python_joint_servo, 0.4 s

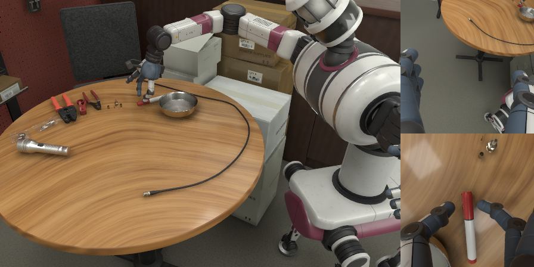R joints 142 62 72 86 91 66 -84, 769 -430 795, 35 4 -94, 29 -95 7, 31, tips 0 -27 145, 23 99 133, 0 22 147, -23 102 130. L joints 140 137 125 131 146 78 -117, 370 406 1040, 69 -51 -52, -58 -81 2, 126, tips 0 76 145, 23 -74 147, 0 -74 147, -23 -74 147. Torso joints 19. Camera 829 780 1464, -19 -79 -58, -97 23 1
right.servo_j([2.477, 1.081, 1.253, 1.495, 1.596, 1.159, -1.466])
right.gripper.move(0.031)
right.move_thumb(0.000, -0.027, 0.145)
right.move_index(0.023, 0.099, 0.133)
right.move_middle(0.000, 0.022, 0.147)
right.move_ring(-0.023, 0.102, 0.130)
left.servo_j([2.436, 2.392, 2.174, 2.284, 2.544, 1.357, -2.050])
left.gripper.move(0.126)
left.move_thumb(0.000, 0.076, 0.145)
left.move_index(0.023, -0.074, 0.147)
left.move_middle(0.000, -0.074, 0.147)
left.move_ring(-0.023, -0.074, 0.147)
torso.move(0.019)

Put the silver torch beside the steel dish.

right.servo_j([2.565, 1.024, 1.285, 1.430, 1.649, 1.276, -1.484])
right.gripper.move(0.043)
right.move_thumb(0.000, -0.031, 0.145)
right.move_index(0.023, 0.101, 0.131)
right.move_middle(0.000, 0.030, 0.147)
right.move_ring(-0.023, 0.103, 0.129)
left.servo_j([2.435, 2.391, 2.174, 2.286, 2.544, 1.356, -2.049])
